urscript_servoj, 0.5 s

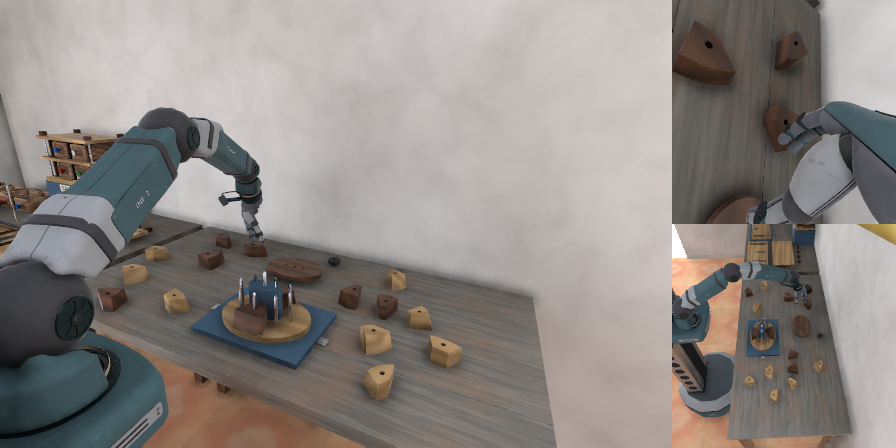R joints -14 55 61 42 -38, 734 159 95, -3 -39 -92, 67 67 -31, 74, tips 15 2 124, 24 91 125, 6 91 125. Torso joints 596. Base. Camera -127 -432 514, 88 34 -34, 37 -93 3
servoj([-0.2434, 0.9563, 1.0605, 0.7246, -0.6617])
rq_move(59)
set_thumb([0.015, 0.002, 0.124])
set_index([0.024, 0.091, 0.125])
set_middle([0.006, 0.091, 0.125])
set_torso([0.596])
set_base([0.000, 0.000, 0.0000])

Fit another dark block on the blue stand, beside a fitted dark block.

servoj([-0.2752, 1.0940, 0.9339, 0.4875, -0.2029])
rq_move(58)
set_thumb([0.015, 0.003, 0.125])
set_middle([0.006, 0.092, 0.125])
